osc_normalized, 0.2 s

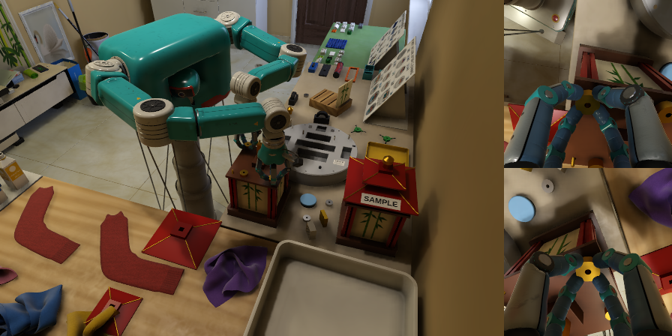R 551 -116 202, 0 0 -100, -78 -63 0, 18, tips 0 -16 122, 16 0 122, 0 15 122, -16 0 122. L 389 -33 198, 0 0 -100, 28 96 0, 18, tips 0 15 122, 16 0 123, 0 -16 122, -16 0 122. Base. Camera 967 -697 872, -49 57 -66, 78 63 -2

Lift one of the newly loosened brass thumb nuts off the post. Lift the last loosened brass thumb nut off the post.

[0.000, 0.000, 0.000, 0.000, 0.000, 0.000, 0.94, 0.000, -0.025, 0.015, 0.032, -0.006, 0.020, 0.000, 0.028, 0.021, -0.031, -0.003, 0.022, -0.002, 0.001, 0.017, 0.003, -0.003, 0.043, 0.95, 0.000, 0.000, 0.000, 0.006, 0.000, 0.003, 0.000, -0.009, 0.006, -0.006, 0.000, 0.003, 0.000, 0.000, 0.000]
